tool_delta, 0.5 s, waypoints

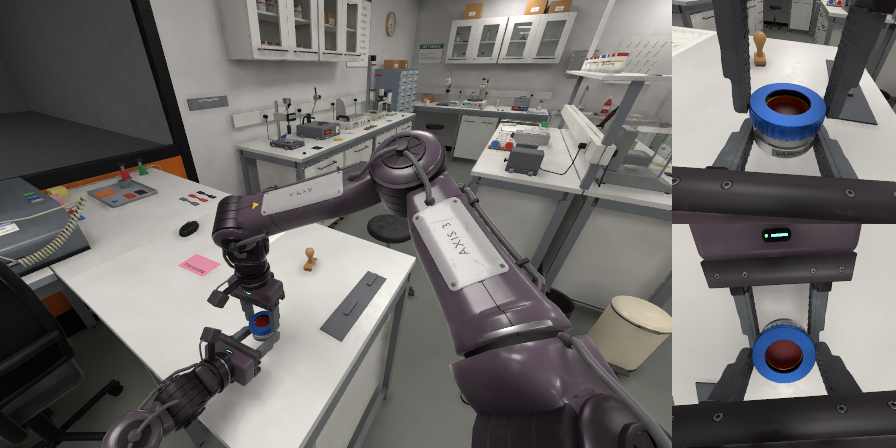R -169 503 418, 0 100 0, -91 0 41, 61. L -170 544 416, 43 28 86, 90 0 -44, 55. Base. Camera 606, 0 51 86, 100 0 0

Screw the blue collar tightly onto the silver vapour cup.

R499499500501500555490 L500500500500500500484 B500500500
